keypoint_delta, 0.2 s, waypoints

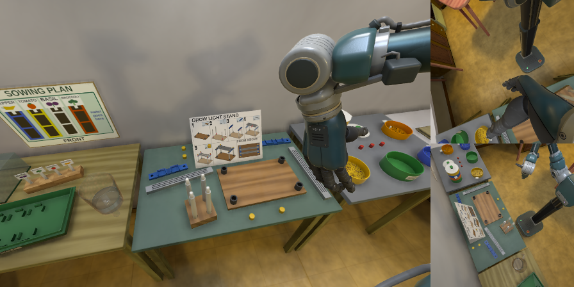R 277 273 243, 82 54 20, -29 68 -67, 96, tips 15 -12 123, 21 106 124, 4 106 125, -13 107 122, -28 104 102. Base. Head -14 43. Camera 809, 0 69 73, 100 0 0

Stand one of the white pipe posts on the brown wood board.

R516556536532481417481516523
